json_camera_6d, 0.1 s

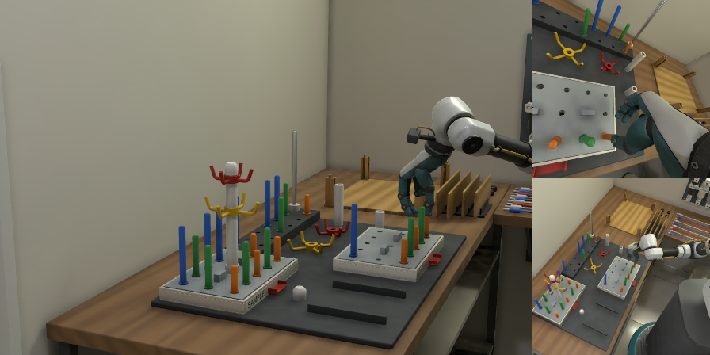R 334 71 1717, 10 99 8, -58 -1 82, 29, tips 13 23 125, 24 68 126, 6 68 125, -10 40 66, -22 39 59. Base. Camera 541, 0 -98 -22
{"arm": {"position": [0.334, 0.071, 1.717], "rotation": [-0.810, 0.128, -0.572, -0.578, -0.008, 0.816], "gripper": 0.029, "thumb": [0.013, 0.023, 0.125], "index": [0.024, 0.068, 0.126], "middle": [0.006, 0.068, 0.125], "ring": [-0.010, 0.040, 0.066], "little": [-0.022, 0.039, 0.059]}, "base": [0.000, 0.000, 0.000]}

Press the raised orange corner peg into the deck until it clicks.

{"arm": {"position": [0.337, 0.087, 1.720], "rotation": [-0.811, 0.132, -0.570, -0.575, -0.008, 0.818], "gripper": 0.015, "thumb": [0.016, 0.027, 0.124], "index": [0.024, 0.068, 0.126], "middle": [0.006, 0.067, 0.125], "ring": [-0.010, 0.040, 0.067], "little": [-0.022, 0.039, 0.059]}, "base": [0.000, 0.000, 0.000]}
